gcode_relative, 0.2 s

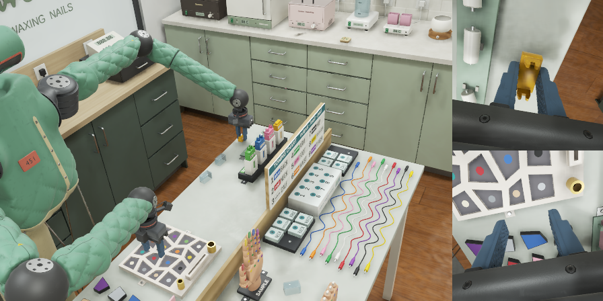R 514 -21 149, 0 0 -100, 98 -21 0, 50. L 536 841 30, 0 0 -100, -98 18 0, 22. Base. Camera 1162 -902 1246, -31 76 -57, 94 32 -9

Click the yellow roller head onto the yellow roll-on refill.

T2 G91 G1 X18.0 Y-0.1 Z32.8 A-0.1 B0.0 C-0.5 S1.1
